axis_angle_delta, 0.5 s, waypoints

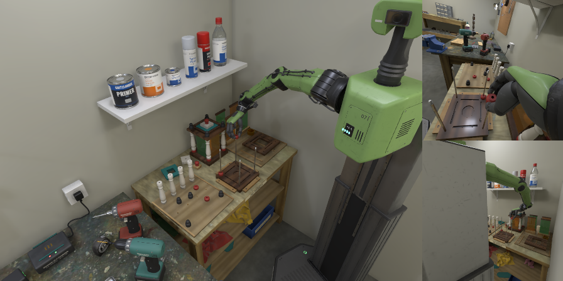R 177 -620 228, 10 38 -92, 100 -3 10, 19, tips 16 30 124, 24 63 125, 6 66 126, -10 38 58. Base. Camera 804 411 1067, -34 -74 -58, -89 45 -5

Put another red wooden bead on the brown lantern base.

position: 0.0 0.0 -4.2; rotation: 0.00 0.00 -1.00 12.2; gripper: 0.3; thumb: 0.1 1.2 -0.3; index: -0.1 -0.6 -0.2; middle: 0.0 -0.4 -0.1; ring: 0.0 0.1 0.0
base: 0.0 0.0 0.0
